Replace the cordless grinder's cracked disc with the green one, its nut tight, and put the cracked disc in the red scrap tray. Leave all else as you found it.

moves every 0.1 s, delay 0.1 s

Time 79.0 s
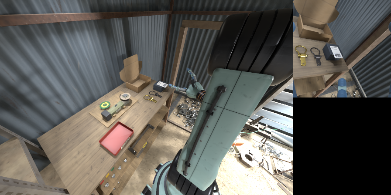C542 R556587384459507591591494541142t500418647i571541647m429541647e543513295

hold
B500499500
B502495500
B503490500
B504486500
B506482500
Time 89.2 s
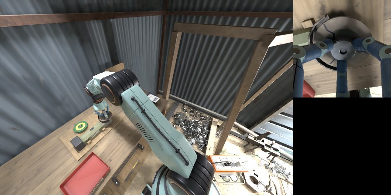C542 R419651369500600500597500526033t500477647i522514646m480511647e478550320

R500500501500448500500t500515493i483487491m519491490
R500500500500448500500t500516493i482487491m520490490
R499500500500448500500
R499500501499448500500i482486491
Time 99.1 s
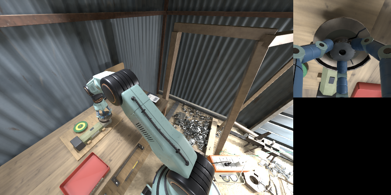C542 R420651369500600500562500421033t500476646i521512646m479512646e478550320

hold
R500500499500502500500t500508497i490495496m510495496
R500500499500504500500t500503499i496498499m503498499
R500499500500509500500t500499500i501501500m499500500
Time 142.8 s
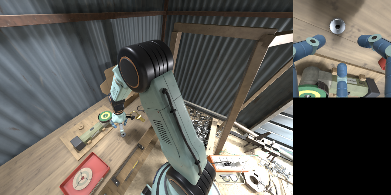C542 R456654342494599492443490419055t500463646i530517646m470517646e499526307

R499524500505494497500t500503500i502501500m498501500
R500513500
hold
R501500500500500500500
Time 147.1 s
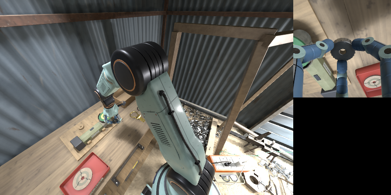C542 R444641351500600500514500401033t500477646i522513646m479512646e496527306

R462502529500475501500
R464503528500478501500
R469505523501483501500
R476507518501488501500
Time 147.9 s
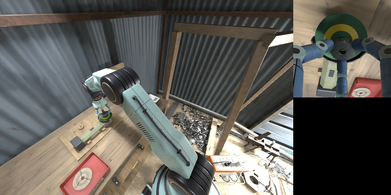C542 R420646369500600499562499422033t500477646i522513646m479512646e479548319

R500500500
hold
hold
R499501500
R499503499
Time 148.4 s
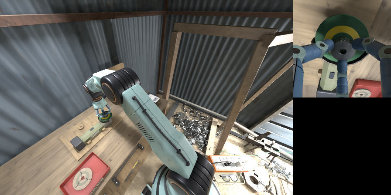C542 R419647369500600500562500422033t500477646i522513646m479513646e479548319

R499504499
R500504500
R500504500
R500504500
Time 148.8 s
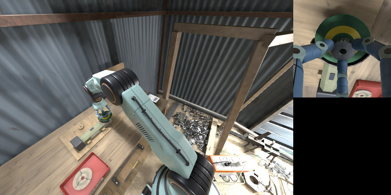C542 R419648369500600500562500422033t500477646i522513646m479513646e479549319

R500505500
R500499500
hold
Rt500512495i483492493
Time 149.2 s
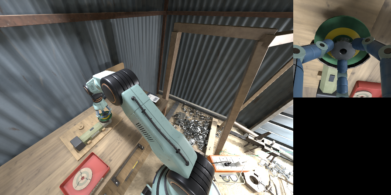C542 R419649369500600500562500422033t500477646i522513647m479512646e479549319

hold
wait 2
R500500499500511500500
R500500499500524500500
R500500499500538500500
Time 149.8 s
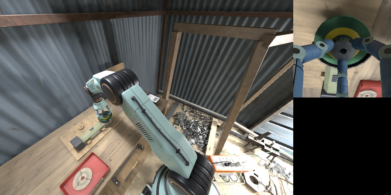C542 R419649369500600500553500415033t500477646i523513647m480512646e479549319

R500500499500548499500
R499500499500552499500
R499501499501554500500t500513495i482494493m513493494
R500500499501554500500
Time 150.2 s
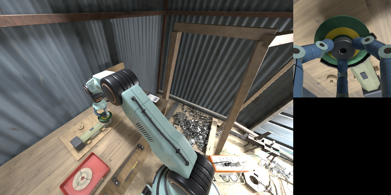C542 R419649369500600500484500401033t500477646i523512647m480512646e478550319

R499500499500554500500
R499501499500554500500
R499500498500555500500
R499500498500554500500
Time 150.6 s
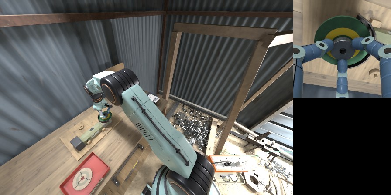C542 R419649370500600500417500444033t500476647i522512647m480512646e478549319

R498501499500553500500
R498500499500554500500
R498500499500553500500
R499501499500554500500
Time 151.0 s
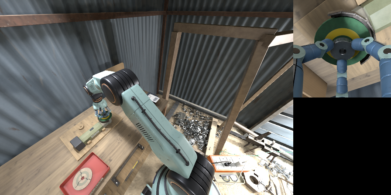C542 R419649369500600500402500522033t500476647i521513647m479512646e478549319

R499501500500554500500
R499500500500554500500
R499500500500555500500
R499501500501554500500
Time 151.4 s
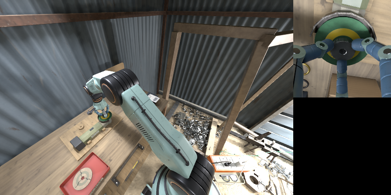C542 R419649369500600500449500586033t500477647i521513647m478512646e478549319

R499501501501553500500
R499500501500553500500
R499500501500553500500
R500501501500554500500
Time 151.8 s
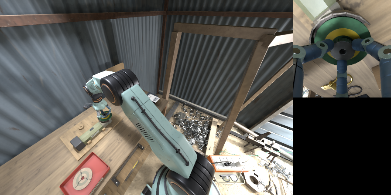C542 R419649369500600500528500596033t500477647i521513647m478512646e478549319

R500501501501553500500
R500500501501554500500i485493493m516493493
R500500500500553500500
R501501500500554500500
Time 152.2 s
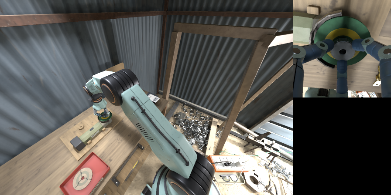C542 R419649369500600500589500545033t500477646i521513647m479513646e478549319

R501501501500553500500
R501500500500554500500
R501500500500550499500
R501500500500530499500
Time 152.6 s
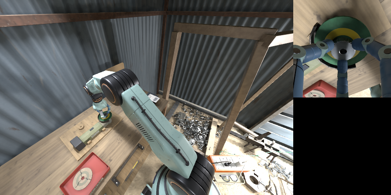C542 R419649369500600500594500467033t500477646i522513647m479513646e479549319

R501500500500511500500
hold
hold
R501500500500498500500t500509496i487495495m511494495
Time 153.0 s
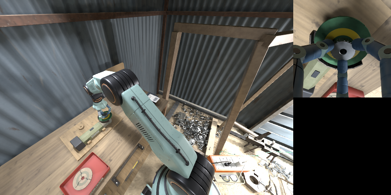C542 R419649369500600500587500450033t500477646i522513647m479513646e479550320

R501500499500496500500t500503499i496498499m504498499
R501500499500492500500t500499500i501500500m499501500
R500500500500484500500t500497500i503502500m498502500
R500500500500466500500t500496500i504502500m496503500
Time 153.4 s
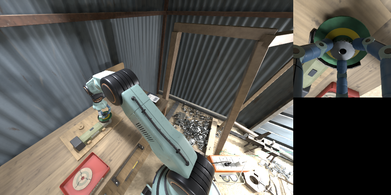C542 R419649369500600500591500459036t500475647i523514647m477513647e479549319

R500500500500450500500t500493500i506503500m495504500
R500500500500444500500t500495500i503501500m496502500
R500500500500442500500m498501500
R500500500500443500500
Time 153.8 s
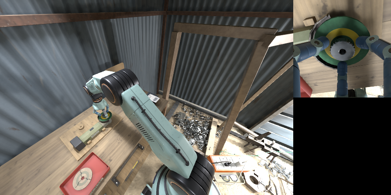C542 R419649369500600500595500532048t500469647i528516647m473516647e478549319

R500500500499442500500
R500500500499441500500
R500500500500442500500
R500500500500442500500
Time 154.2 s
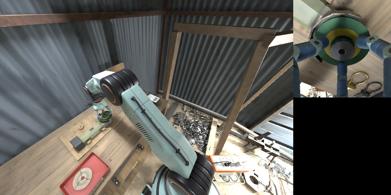C542 R419649369500600500536500593048t500468647i528516647m472516647e478550319

R500500500499441500500
R500500500499442500500
R500500500500442500500
R500500500500442500500
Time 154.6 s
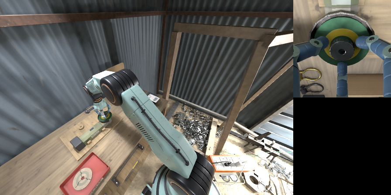C542 R419649369500600500450500587048t500468647i528516647m472516647e478550319

R500500500499442500500
R500500500499442500500
R500500500500442500500
R500500500500443500500
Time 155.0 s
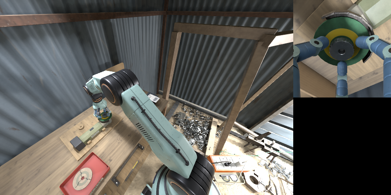C542 R419649369500600500401500516048t500468647i528516647m472516647e478550319

R500500500499442500500
R500500500499442500500
R500500500500443500500
R500500500500442501500
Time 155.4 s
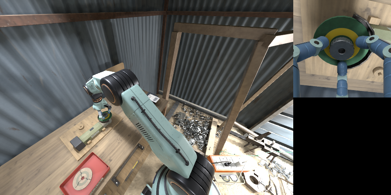C542 R419649369500600500425500434048t500468647i528516647m472516647e478550319

R500500500500442501500
R500500500500442500500
R500500500500442500500
R500500500500443500500
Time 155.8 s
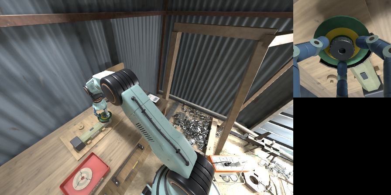C542 R419649369500600500504500400048t500468647i528516647m472516647e478549319

R500500500500446500500
R500500500500466500500
hold
hold
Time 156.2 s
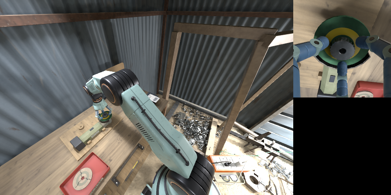C542 R419649369500600500562500422048t500468647i528516647m472516647e478549319

R500500500500500500500
hold
Rt500506500i495497500m504497500
R500500500500501500500
R500501500500502500500t500506500i495497500m504497500
R500501500500503500500t500506500i495497500m505498500
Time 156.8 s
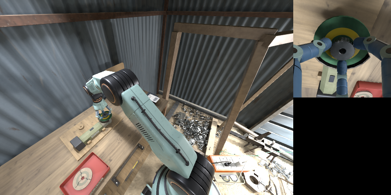C542 R419649369500600500562500421039t500473647i524514647m476514647e478549319

R500502500500505500500t500501500i499499500m505498500
R500501500500513500500m505498500
R500501500500523500500t500506498i493496497m504497498
R500501500500537500500t500510496i488494495m507494496
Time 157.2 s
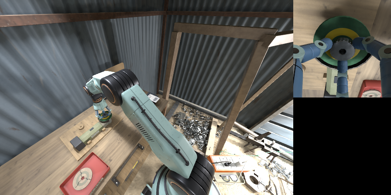C542 R419650369500600500549500413036t500474647i524513647m479513647e478550319

R500500500500548500500t500510496i487494495m508493495
R500500500500552500500t500510496
R500500500500553500500t500511496i487493494m510492495
R500500499500553500500t500512496i486492494m511491495
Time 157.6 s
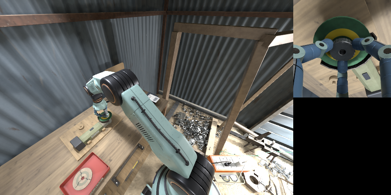C542 R419650369500600500479500402033t500476647i522512647m479513646e478550319

R500500499500553500500t500512495i485492493m512491494
R500500500500553499500
R499500500500552499500i486492494
R499500500500552500500
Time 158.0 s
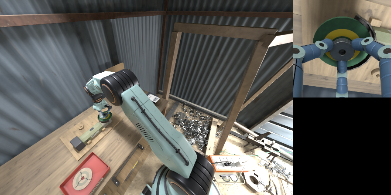C542 R419650369500600500415500447033t500476647i521512646m479512646e478550320

R500500500500553500500
R500500500501554500500
R499500499501552500500
R499499499500552500500
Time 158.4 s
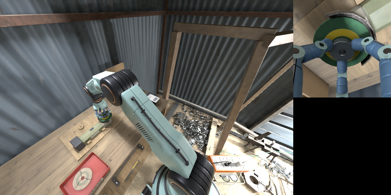C542 R419650369500600500403500524033t500476647i521512646m479512646e478550320

R500500500500554500500
R500500500501552500500
R499499500501552500500
R499500500500553500500
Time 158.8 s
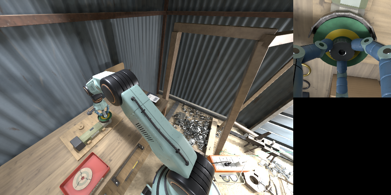C542 R419650369500600500450500587033t500476647i521512646m479512646e478550320

R499500500500553500500
R500500500501553500500
R500500500501553500500
R499500500500553500500
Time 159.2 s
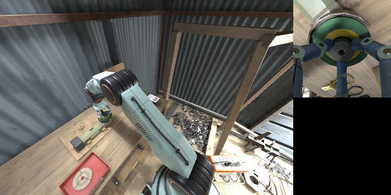C542 R419650369500600500529500596033t500476647i521512646m479512646e478550320

R499500500500553500500
R500500500501553500500
R500500500501553500500
R499500500500553500500
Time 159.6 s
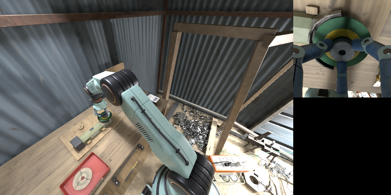C542 R419650369500600500589500546033t500476646i521513646m479512646e478550320

R500500500500553500500
R500500500501553500500i487491494m513490494
R500500500500549499500
R500499500500531500500
